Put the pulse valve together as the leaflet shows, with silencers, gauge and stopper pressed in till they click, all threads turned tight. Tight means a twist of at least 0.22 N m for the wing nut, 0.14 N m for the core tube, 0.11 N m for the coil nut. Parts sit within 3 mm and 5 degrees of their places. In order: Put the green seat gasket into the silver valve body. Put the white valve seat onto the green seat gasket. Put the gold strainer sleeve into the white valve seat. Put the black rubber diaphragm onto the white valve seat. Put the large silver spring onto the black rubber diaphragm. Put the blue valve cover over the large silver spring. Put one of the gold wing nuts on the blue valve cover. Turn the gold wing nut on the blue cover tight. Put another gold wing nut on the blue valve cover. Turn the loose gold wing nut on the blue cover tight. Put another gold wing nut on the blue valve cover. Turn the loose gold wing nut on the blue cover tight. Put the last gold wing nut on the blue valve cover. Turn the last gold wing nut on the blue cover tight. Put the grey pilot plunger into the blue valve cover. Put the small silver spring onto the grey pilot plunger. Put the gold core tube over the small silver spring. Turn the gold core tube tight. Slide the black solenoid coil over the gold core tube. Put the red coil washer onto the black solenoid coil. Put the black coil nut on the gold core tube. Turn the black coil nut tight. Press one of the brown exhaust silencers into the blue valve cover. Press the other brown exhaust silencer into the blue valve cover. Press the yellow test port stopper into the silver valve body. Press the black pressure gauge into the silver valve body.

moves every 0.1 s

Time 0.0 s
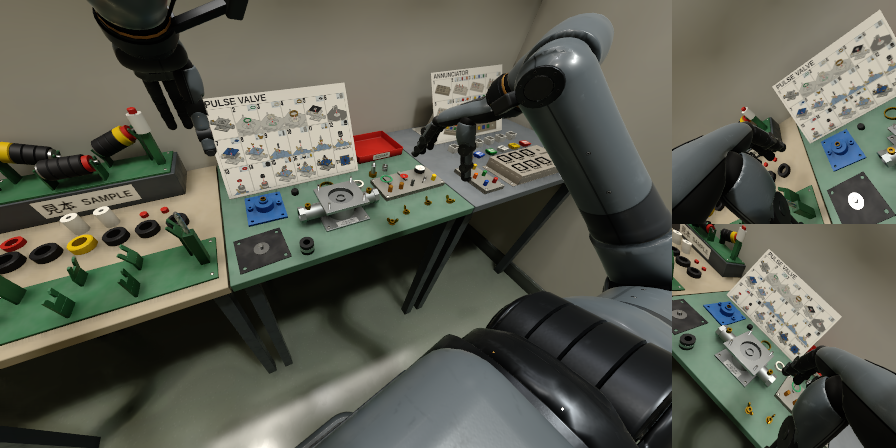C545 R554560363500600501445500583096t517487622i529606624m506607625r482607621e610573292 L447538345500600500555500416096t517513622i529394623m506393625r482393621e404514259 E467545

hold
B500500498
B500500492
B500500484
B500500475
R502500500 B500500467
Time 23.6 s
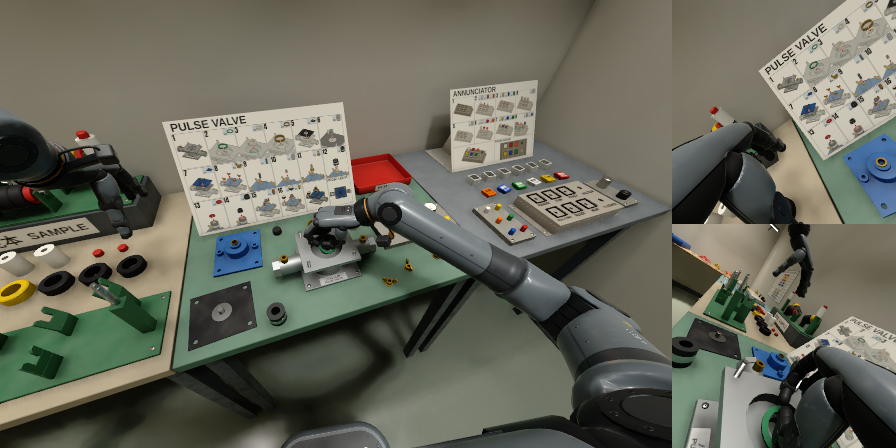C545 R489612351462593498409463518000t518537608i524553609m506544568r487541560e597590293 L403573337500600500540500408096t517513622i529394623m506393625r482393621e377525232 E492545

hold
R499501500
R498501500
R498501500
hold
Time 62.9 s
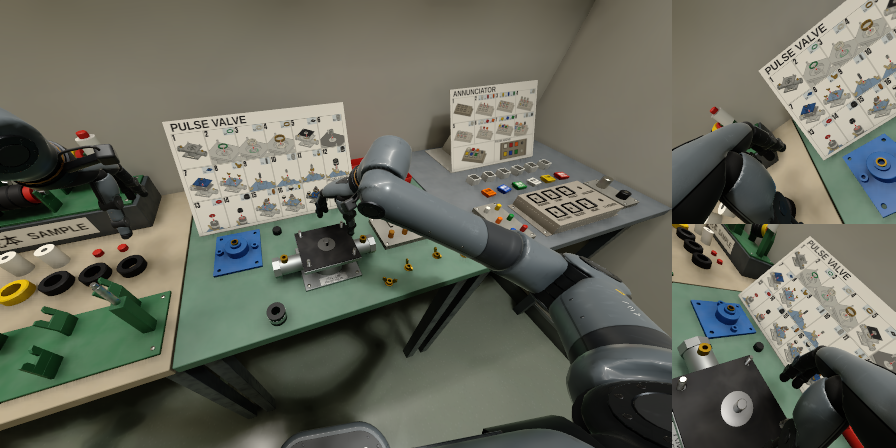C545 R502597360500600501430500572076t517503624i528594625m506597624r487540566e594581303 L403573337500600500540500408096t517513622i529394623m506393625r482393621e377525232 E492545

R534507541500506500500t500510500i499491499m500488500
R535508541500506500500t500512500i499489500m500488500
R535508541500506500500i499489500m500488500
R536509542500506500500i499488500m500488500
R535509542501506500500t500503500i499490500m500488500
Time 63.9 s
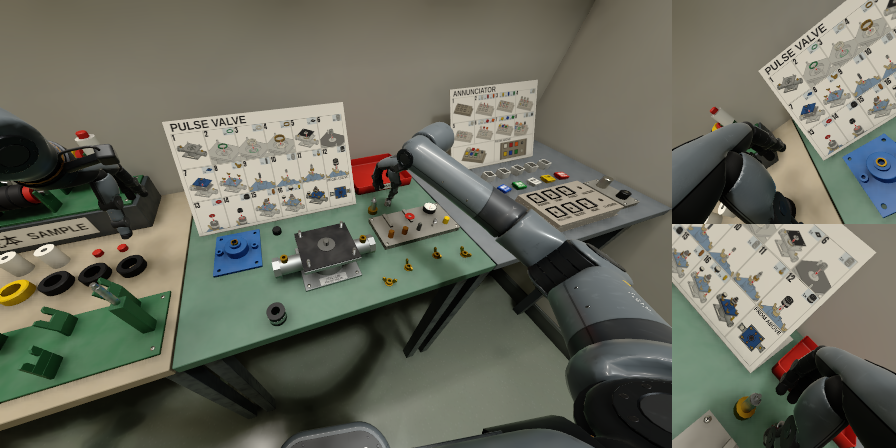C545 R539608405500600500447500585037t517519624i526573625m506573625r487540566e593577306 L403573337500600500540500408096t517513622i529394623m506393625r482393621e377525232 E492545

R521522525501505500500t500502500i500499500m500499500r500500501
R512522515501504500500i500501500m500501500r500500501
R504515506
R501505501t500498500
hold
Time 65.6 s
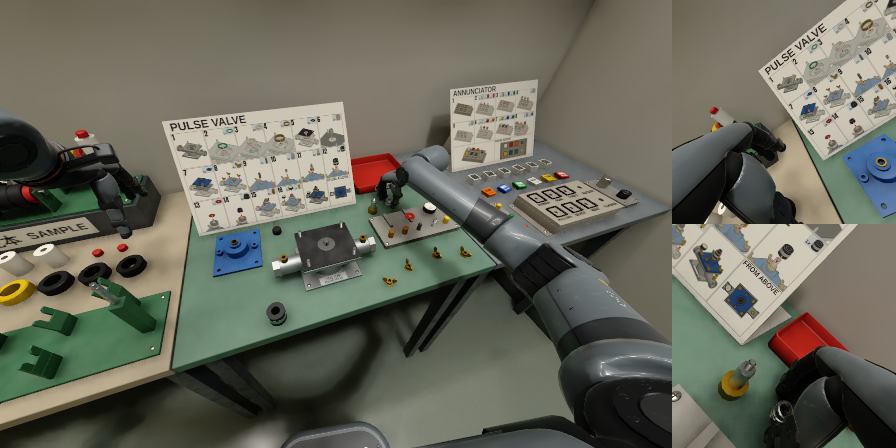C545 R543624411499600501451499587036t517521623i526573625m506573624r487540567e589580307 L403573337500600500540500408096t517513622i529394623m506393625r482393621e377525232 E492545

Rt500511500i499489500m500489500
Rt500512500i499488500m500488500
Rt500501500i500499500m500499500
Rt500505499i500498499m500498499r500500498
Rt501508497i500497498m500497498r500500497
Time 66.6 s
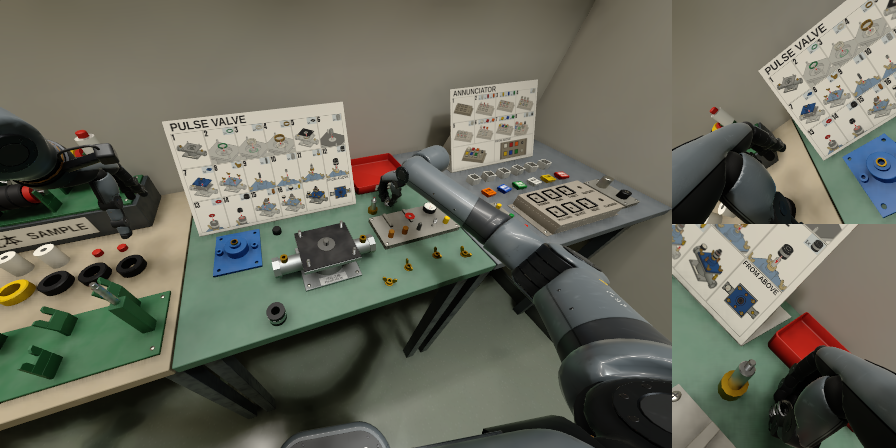C545 R543624411499600501451499587014t517532623i525563624m506563624r487540562e589580307 L403573337500600500540500408096t517513622i529394623m506393625r482393621e377525232 E492545

R500498500i500496499r500500497
R500496500
R498489497r500501498
R495480493500498500500
R490470488500496500500
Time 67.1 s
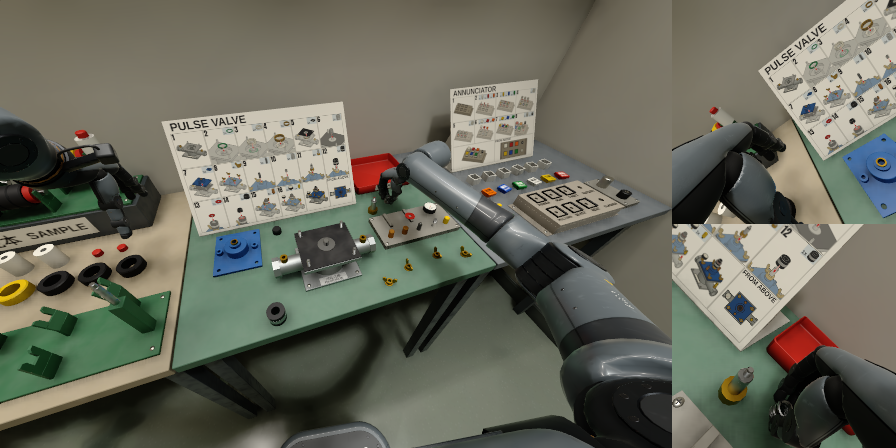C545 R542619410499600501450499587014t517532623i525562624m506563624r487541558e590579306 L403573337500600500540500408096t517513622i529394623m506393625r482393621e377525232 E492545

R485463482500495500500t500507498r500501499
R480462475500495500500
R474467468499494500500
R470476464499494500500
R468482461500494500500
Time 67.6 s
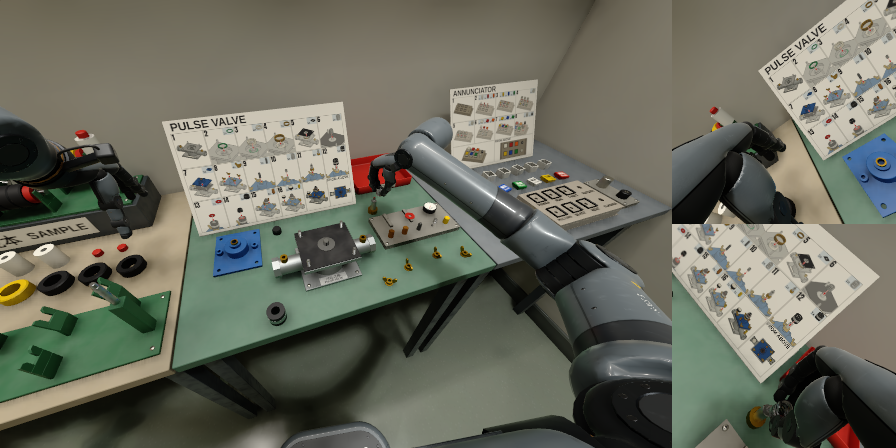C545 R531602395500600501442499581014t516532623i525562624m506563624r487542557e596576304 L403573337500600500540500408096t517513622i529394623m506393625r482393621e377525232 E492545

R467487460499494500500
R466489459499494500500
R466490459499494501500e502500498
R466490459499494501500
R467491459499494500500
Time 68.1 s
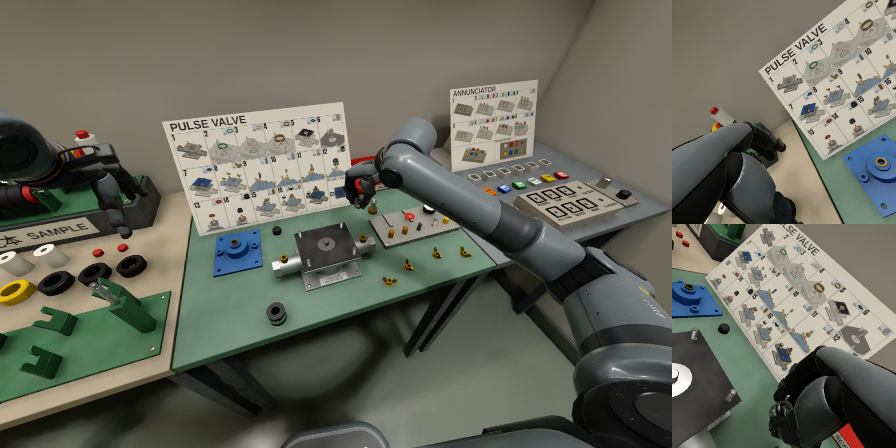C545 R513596373499600501433499575014t516532623i525562624m506563624r487542557e597577302 L403573337500600500540500408096t517513622i529394623m506393625r482393621e377525232 E492545

R466492459500494500500
R466495460500494500500
R467501461499494500500
R473509468499495500500
R483517479500496501500
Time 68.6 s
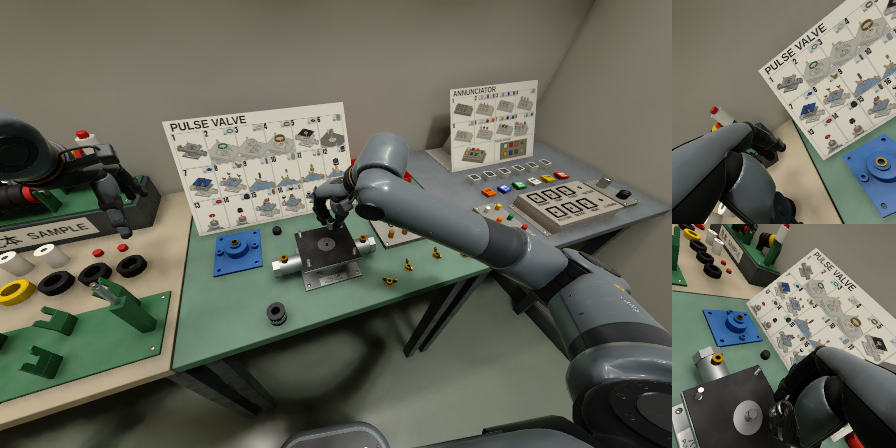C545 R496595352500600501426499567014t516532623i525562624m506563624r487542557e593580304 L403573337500600500540500408096t517513622i529394623m506393625r482393621e377525232 E492545

R492518490
hold
R500502499
hold
Rt502507498m500496499r500501499
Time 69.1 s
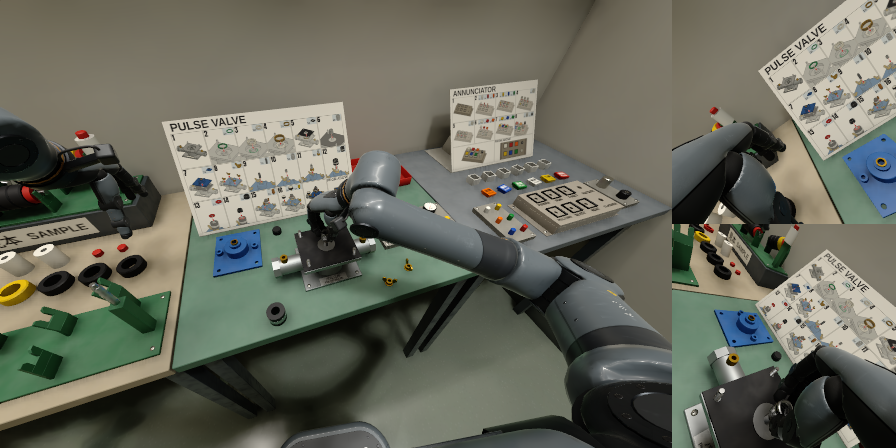C545 R494600349499600501425499566014t516532623i525562624m506563624r487542557e593583302 L403573337500600500540500408096t517513622i529394623m506393625r482393621e377525232 E492545

R500501500
R501502500499500501500
R502503500499500502500
R501503500
R500503500
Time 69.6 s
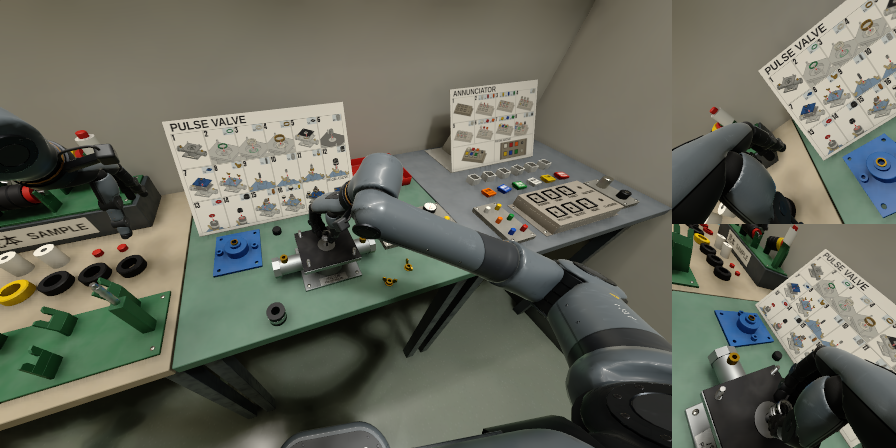C545 R494601349497600500425498566014t517532623i525562624m506563624r486543556e593584301 L403573337500600500540500408096t517513622i529394623m506393625r482393621e377525232 E492545

R500503500
R500503500
R500503500
R500503500
R500504499
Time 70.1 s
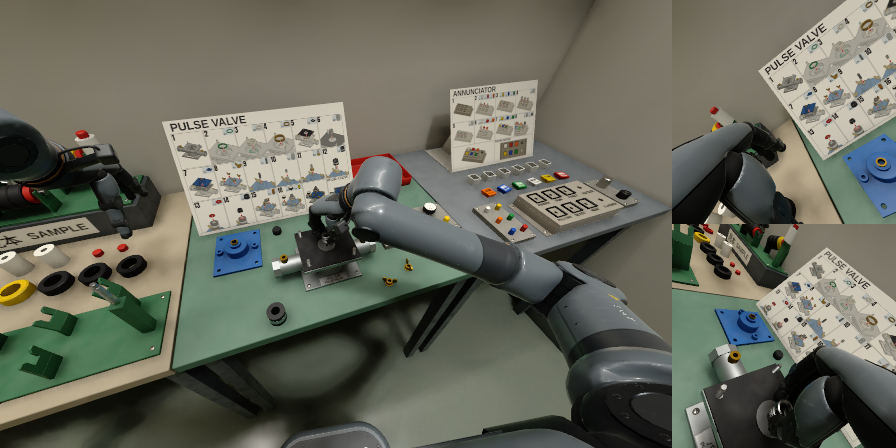C545 R494603349497600500425498566014t517532623i525562624m506563624r486543556e594584301 L403573337500600500540500408096t517513622i529394623m506393625r482393621e377525232 E492545

R500505499
R500506500
R500505500
R500503500
hold
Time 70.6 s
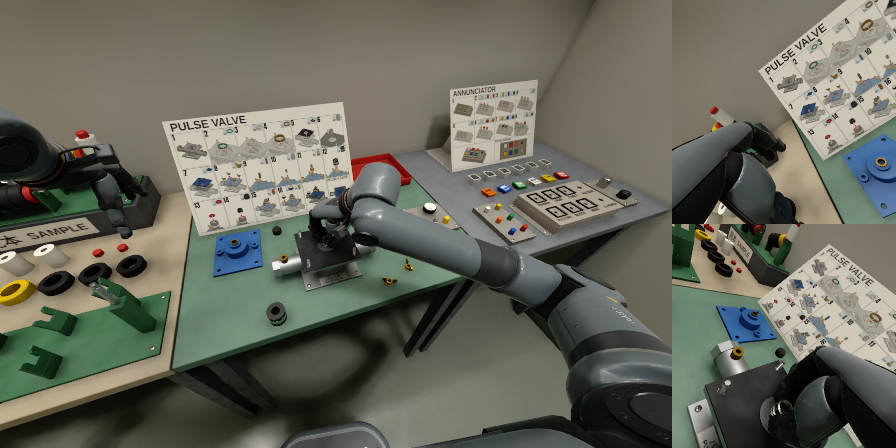C545 R494605349497600500425498566014t517532623i525562624m506563624r486543556e594585300 L403573337500600500540500408096t517513622i529394623m506393625r482393621e377525232 E492545

hold
hold
Rt500504499i500498499m500498499
R500499500t499500500i500499500m500499500
R500498500t500499500i500501500m500501500
R500496500t500498500i500502500m500502500
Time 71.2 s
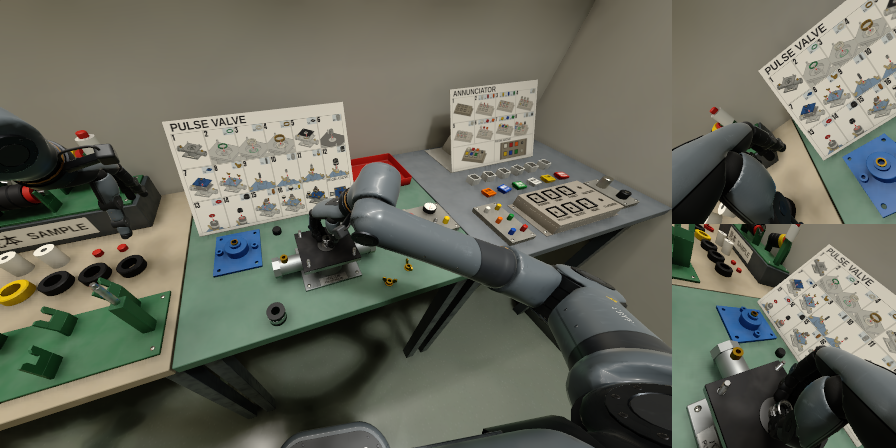C545 R494605349497600500425498566016t517530623i525563624m506563625r486543556e594585300 L403573337500600500540500408096t517513622i529394623m506393625r482393621e377525232 E492545

R500493500t501498500i500503500m500503500
R500489500t500497500i500503500m500503500
R500485500t500495500i501505500m500505500r500499504
R500485500t500495500i500505500r500497506
R500490499t500496500m500503500r500498507
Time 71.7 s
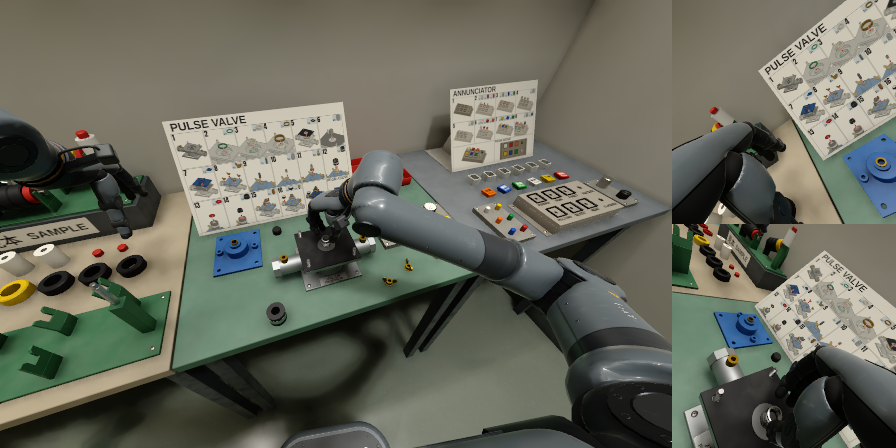C545 R494599349497600500425498566027t517525623i525569624m506569624r487542559e593583302 L403573337500600500540500408096t517513622i529394623m506393625r482393621e377525232 E492545

Rr500499506
Rm500501500r500500504
Rr500500503
hold
Lm500507500r500502500
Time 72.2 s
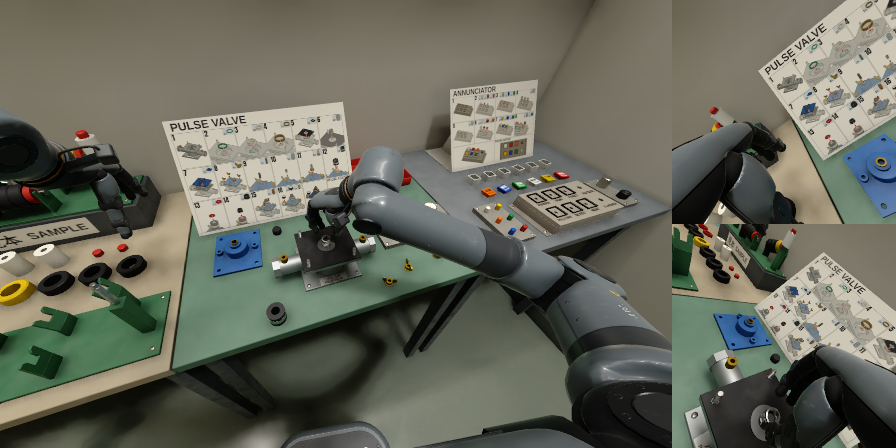C545 R494598349497600500425498566030t517523623i526570624m506571624r487540566e593583302 L403573337500600500540500408096t517513622i529394623m506393625r482393621e377525232 E492545

Lm500533495r502520501
Lm500556474r504551488
Li500501500m500552458r505562459
Lm500530460r503545449
hold
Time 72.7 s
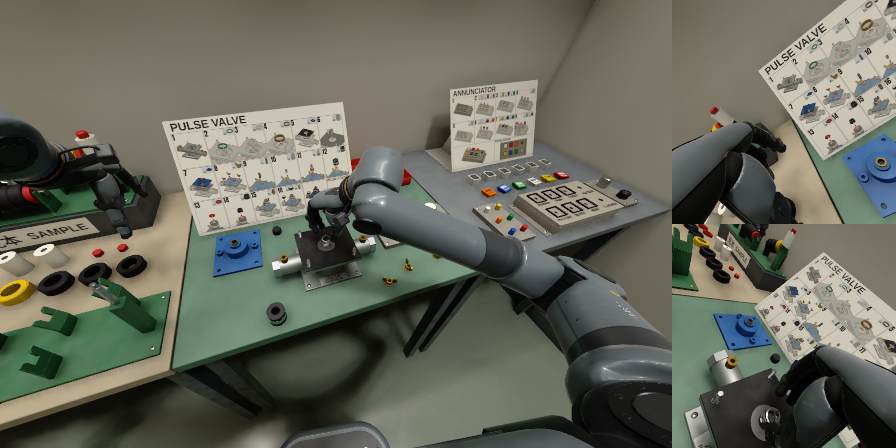C545 R494598349497600500425498566030t517523623i526570624m506571624r487541566e593583302 L403573337500600500540500408071t517513622i529395624m506455583r487460578e377525232 E492545

Lm500503491
Lm500500495r500500494
R503499501 L501501501t500497501i499508502m500500496r500499496
R514496503501499501500 L506508504500496500500t500492502i499510502
R527492505501498501500 L513518509500492500500t500489502
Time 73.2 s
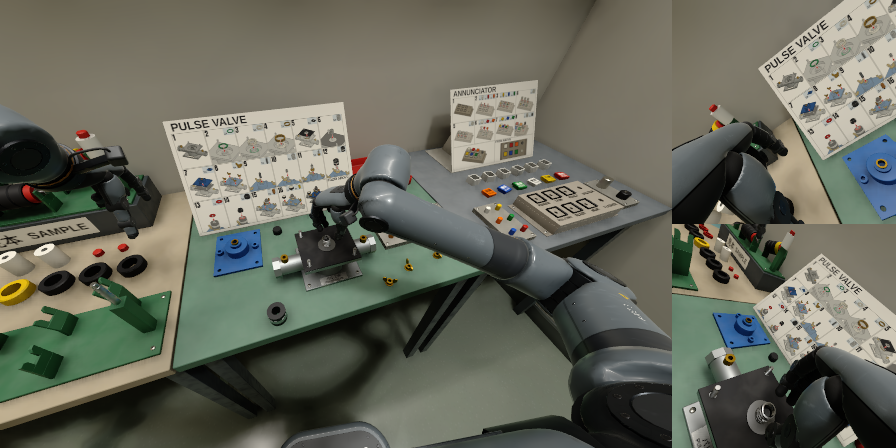C545 R498597350497600501424497565030t517523623i526570624m506571624r487541566e595582301 L404576339501600500544500410062t517508623i528403625m506456575r487460567e377525234 E492545

R540489507501498502500 L521526514500488500500t500490501i500505500
R548487508502497502500 L525532517500486501500t500495500i500503500
R551486509503497502500 L526535518500484501500t500497500i500503500e505515548
R552485509502497502500 L526536518500483500500t500498500i500503500
R552484508502497502500 L526536519500483500500t500486501i499514501m500500498r500500498
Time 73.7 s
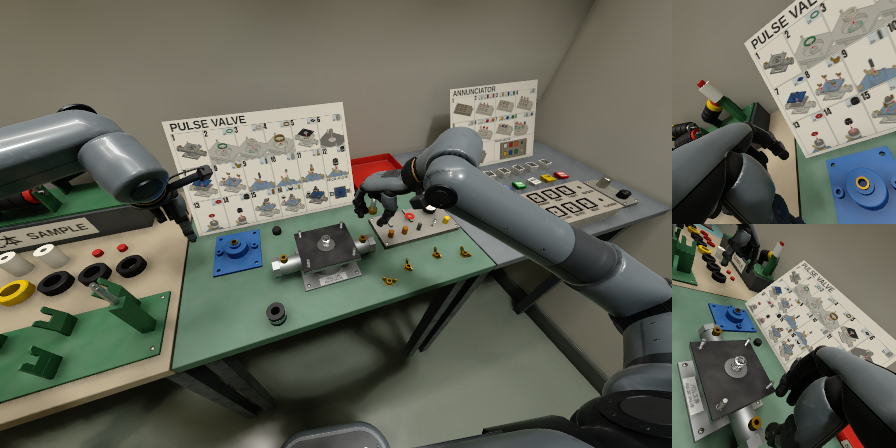C545 R524589355493600505421491561030t517523623i526570624m506571624r487541566e611576287 L417593348500600500567500426050t517499624i528409625m506456575r487460567e378533256 E492545

R552484508502497503500 L526537519500484500500t500499500i500501500m500499500r500500499
R552485509502498503500 L526535518500485500500t500488500i499511500m500500498r500500498
R553486509502498502500 L524533516500485500500t500506499i501494499m500500501r500500501
R553485509502497501500 L520527513500487500500
R552485508502497502500 L515520510500491500500i501492499
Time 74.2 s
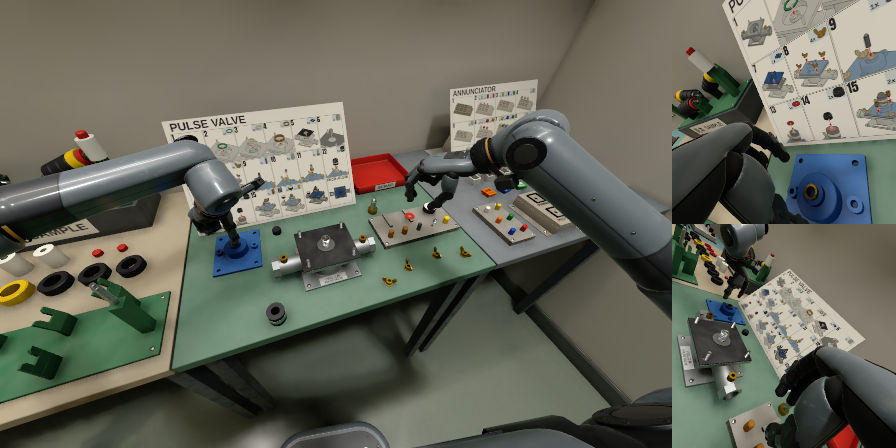C545 R551581360487599509418485556030t517523623i526570624m506571624r487541566e620571273 L429610356500600499584499446047t517497624i527411625m506456574r487460567e388545279 E492545

R550485508502497502500 L508511506
R548487507502497502500 L502503501501499500500
R540489506
R530491505501499501500
R516495503
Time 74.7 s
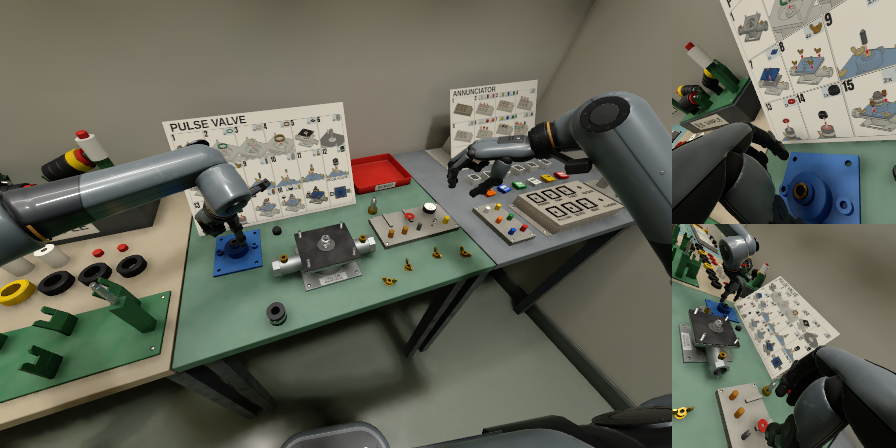C545 R572575364483598512417480552030t517523623i526570624m506571624r487541566e621571270 L431612358500600500585500448050t517499624i528409625m506456575r487460567e390547282 E492545

hold
R500500500
L500500500
L500501500
L500505500
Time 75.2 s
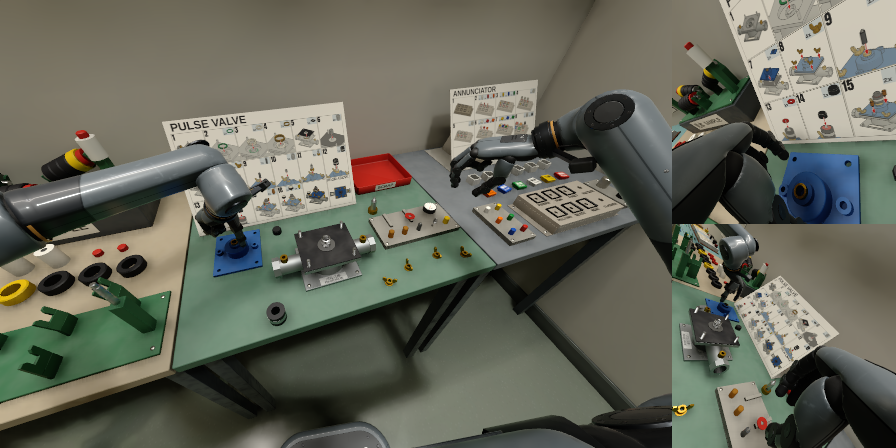C545 R573575363484598511417480552030t517523623i526570624m506571624r487541566e622571270 L431613358501600500585500448050t517499624i528409625m506456575r487460567e390547282 E492545

L499510501
L499515501
L499518500500500501500
L500519499
L500516500
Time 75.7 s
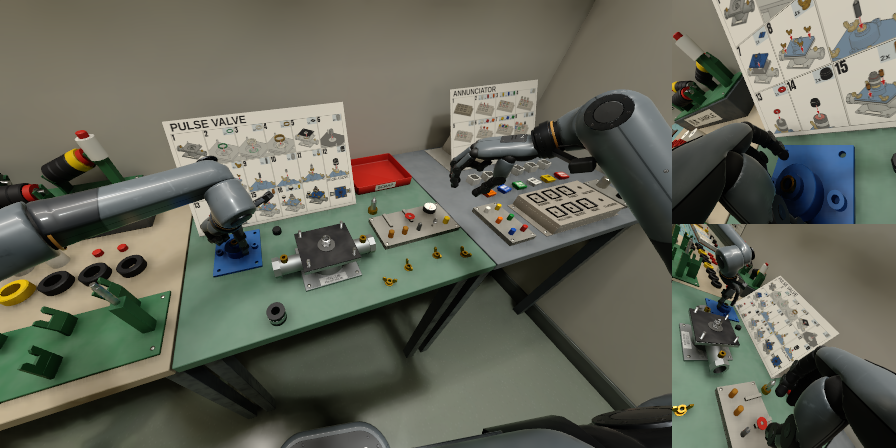C545 R573575363484598511417480552030t517523623i526570624m506571624r487541566e622571270 L431621358500600500585500448050t517499624i528409625m506456575r487460567e391550283 E492545

L499512500
L500509500
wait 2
L500500500
hold
Lt500497500i500504500
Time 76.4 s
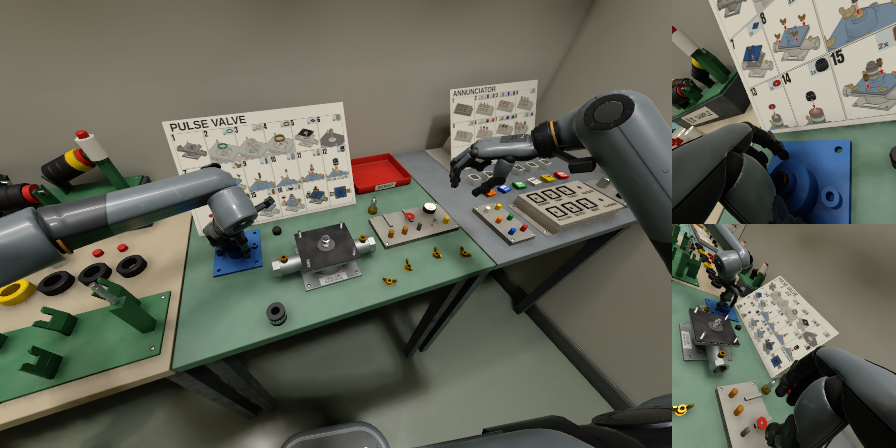C545 R573575363484598511417480552030t517523623i526570624m506571624r487541566e622571270 L430624358500600500585500448050t517499624i528409625m506456575r487460567e392552283 E492545

Lt500492500i499509500
Lt500488500i499513500
Lt500489500i500506500
Lt500497500i500505500
Lt500496500i499507500
Lt501484498i499519497m500500497r500500497
Lt502471495i498530493
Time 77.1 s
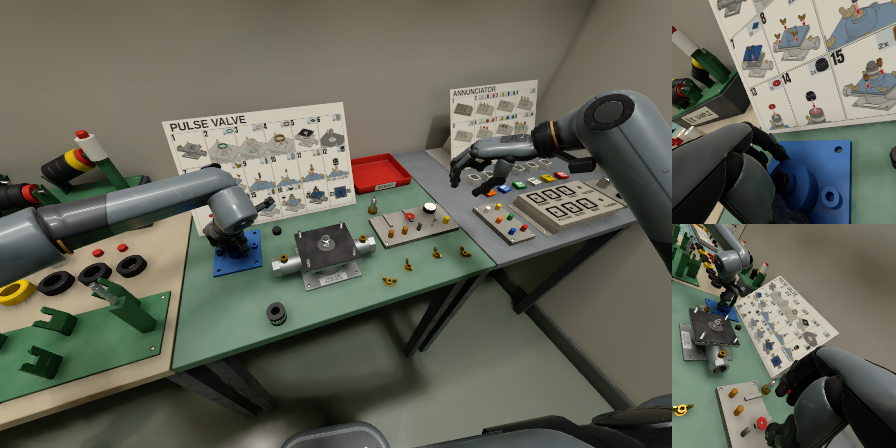C545 R573575363484598511417480552030t517523623i526570624m506571624r487541566e622571270 L430624358500600500585500448036t517490624i527420625m506456574r487460566e392552283 E492545

Lt502468494i497532492m500500497r500500497
Lt503466493i497533491m500500497r500500497
Lt504467493m500500497r500500497
Lt505470494i498530492m500500497r500500497
Lt506473496i498527494m500500497r500500497
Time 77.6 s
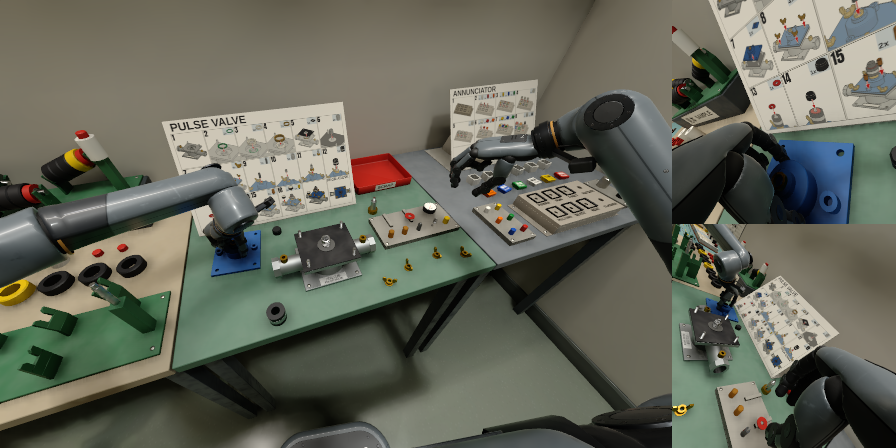C545 R573575363484598511417480552030t517523623i526570624m506571624r487541566e622571270 L430624358499600500585501448034t514488623i526421625m506456569r487460561e392552283 E492545

L500499499t506479498i498521496m500500497
L500497499t506483498i499518497m500500497r500499497
L501493500t505486499i498516498m500500497
L506484500500506500500t504486499i499514498
L511474498500513500500t503484499i499516498m500499498r500499499
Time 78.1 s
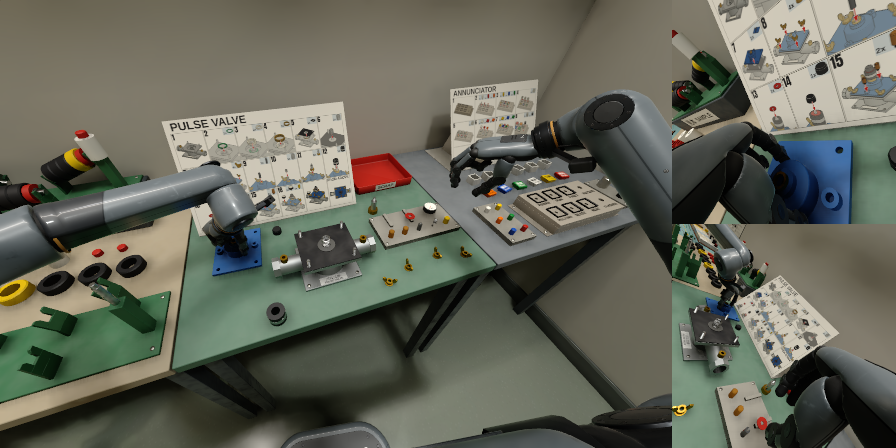C545 R573575363484598511417480552030t517523623i526570624m506571624r487541566e622571270 L432622357500600500583500445035t517490624i527420625m506456565r487459558e391550282 E492545

R501499499 L514467497500516500500t502480498i498520496
L516464497500518500500t503477497i498523495r500499499
L517466498500519499500t503476496i498525494r500499499
L518468498500518499500i498524495
L521470497500518500500
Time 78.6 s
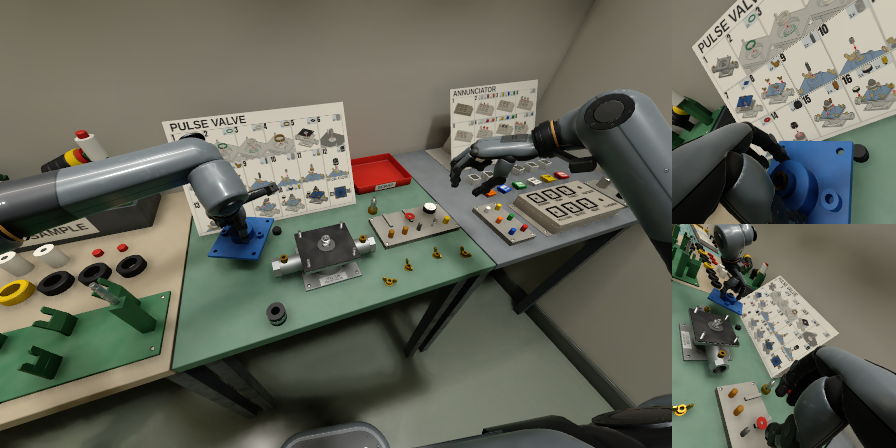C545 R573575364484598511417480552030t517523623i526570624m506571624r487541566e622571270 L440605357500600500561500421035t516489624i526421625m506455563r486457556e388542279 E492545

L524472496500518500500t504477497i498523495
L528477496500518500500
L531480496501519500500t504479498i498521496
L533485495500519500500t504480498
L534488496500518499500i498520496
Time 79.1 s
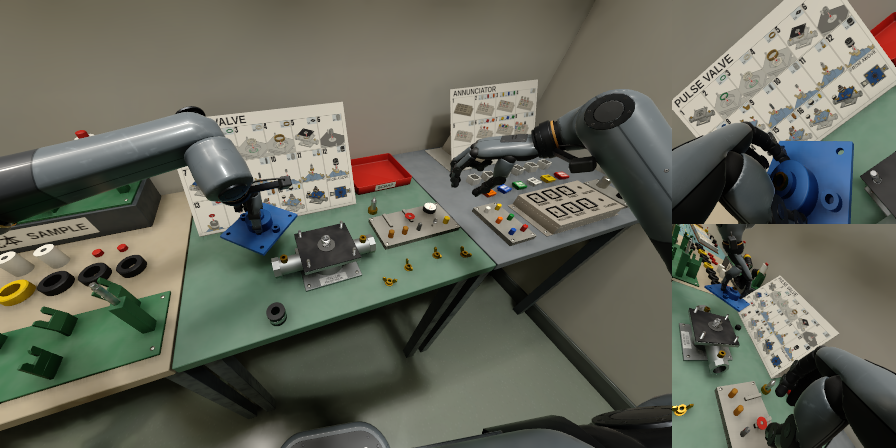C545 R573575364484598511417480552030t517523623i526570624m506571624r487541566e622571270 L455594355499600500530500405035t516489624i526421625m506455563r486457556e389539280 E492545

L535491496500518499500t504479497i498521496
L535493495500518500500t504478497i498522495
L535495495500518500500
L535497495500518499500
L535498495500518499500
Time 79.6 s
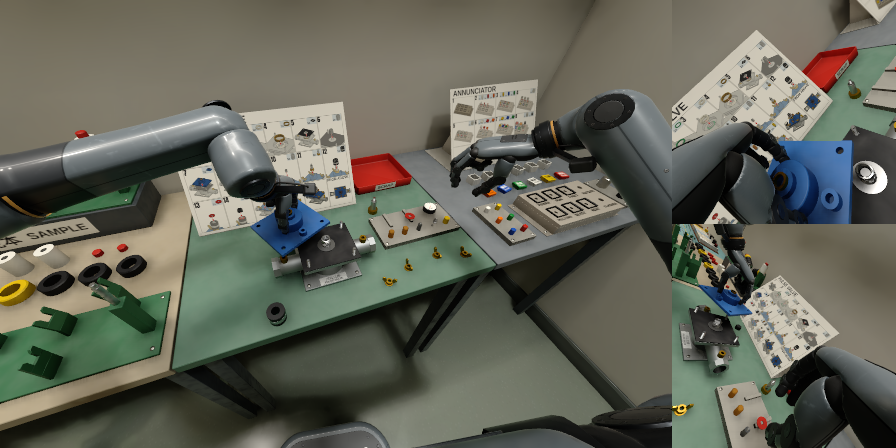C545 R573575364484598511417480552030t517523623i526570624m506571624r487541566e622571270 L474591353500600500497500400035t516489624i526421625m506455563r486457556e394540285 E492545

L535500495500518500500
L535503495501518500500
L533508495500518499500
L525514496500517499500
L515518498500514500500
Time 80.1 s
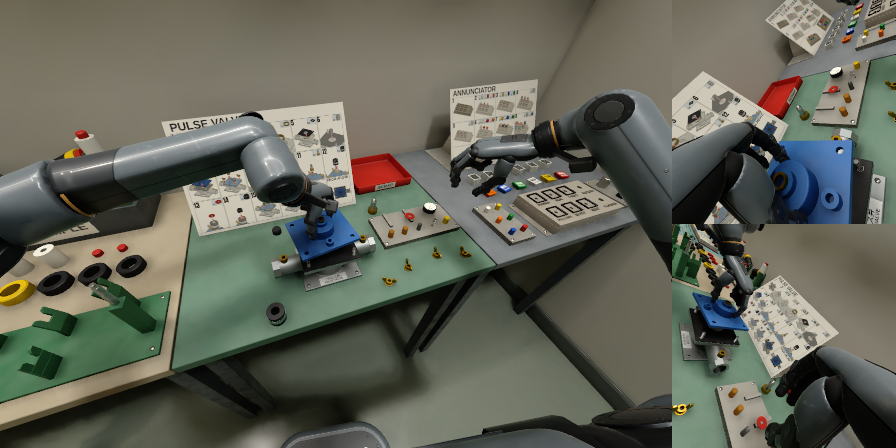C545 R573575364484598511417480552030t517523623i526570624m506571624r487541566e621571270 L492595351500600500464500407035t517489624i526421625m506455563r486457556e400544292 E492545

L506512499501508500500
L502504499
L500499499500500499500
hold
hold
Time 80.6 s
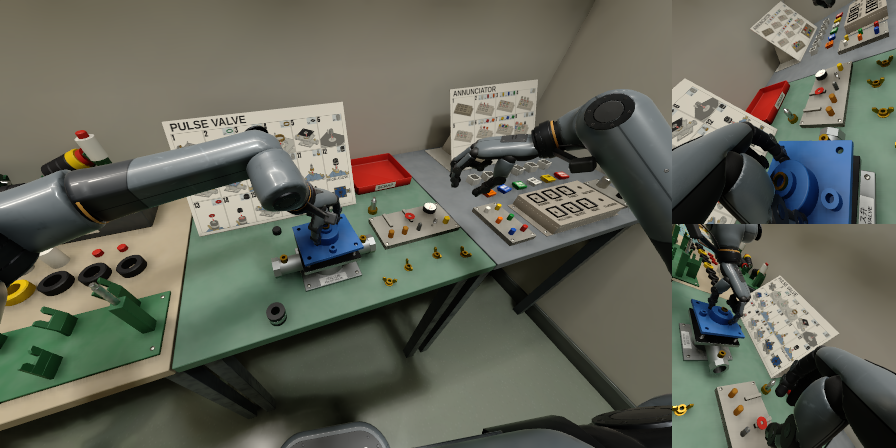C545 R573575364484598511417480552030t517523623i526570624m506571624r487541566e622571270 L494599351500600500457500410035t517489624i526421625m506455563r486457556e401546292 E492545

hold
L499499500501502501500
L499500501501504501500
L500501501501503501500
L500501500
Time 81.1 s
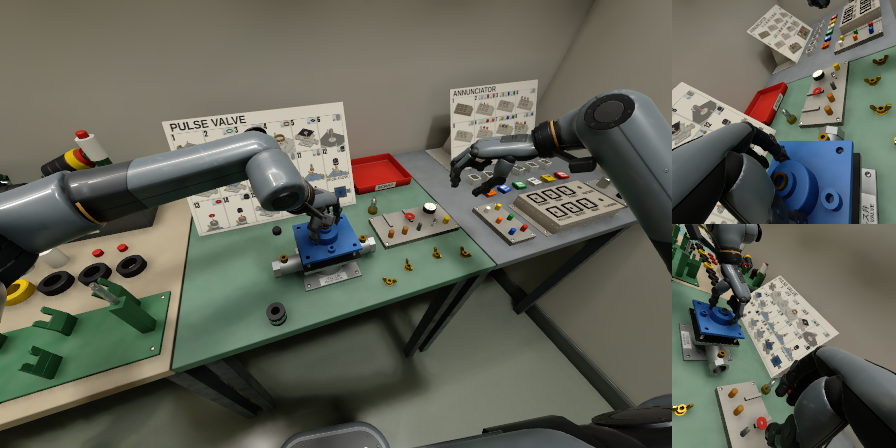C545 R573575364484598511417480552030t517523623i526570624m506571624r487541566e622571270 L493600351499600501454501411035t517489624i526421625m506455563r486457556e401546292 E492545

L500501499
L500501499
L500501499
L500501500
L500502500
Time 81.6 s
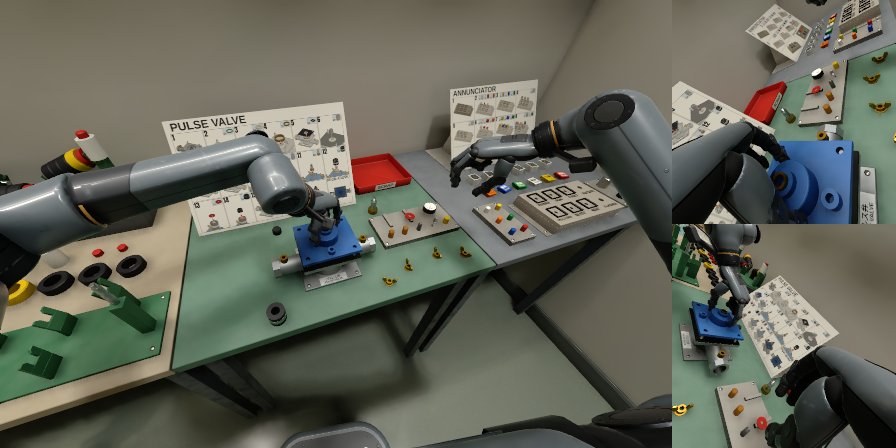C545 R573575364484598511417480552030t517523623i526570624m506571624r487541566e622571270 L493601351499600502454501411035t517489624i526421625m506455563r486457556e401547292 E492545

L500502499
L500503499
L500503499
L500503500
L500503500
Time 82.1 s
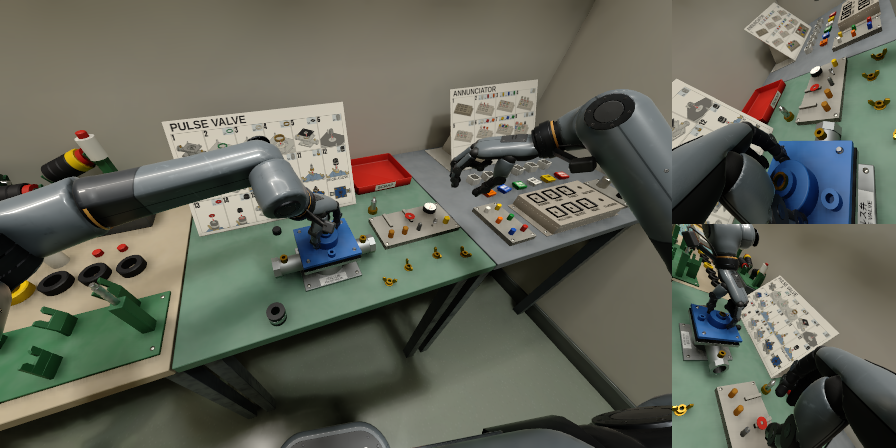C545 R573575364484598511417480552030t517523623i526570624m506571624r487541566e622571270 L493603351499600501454501411035t517489624i526421625m506455563r486457556e401548292 E492545

L500503499
L500503499
hold
L500500500
hold
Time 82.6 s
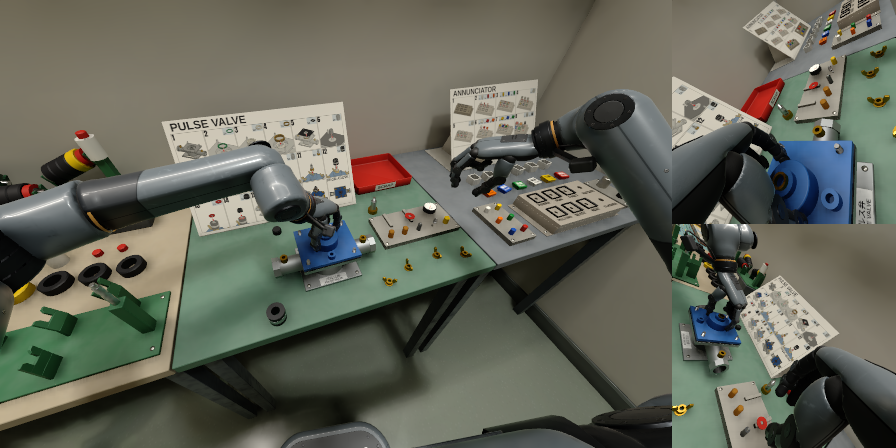C545 R573575364484598511417480552030t517523623i526570624m506571624r487541566e622571270 L493605351499600502454501411035t517489624i526421625m506455563r486457556e401549292 E492545

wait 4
L500498499
hold
L500498499
hold
L500498499
L500499499t503483498i498517497
Lt501494500i499506500
Lt500501500i500499500
L500497499t500501500i500499500
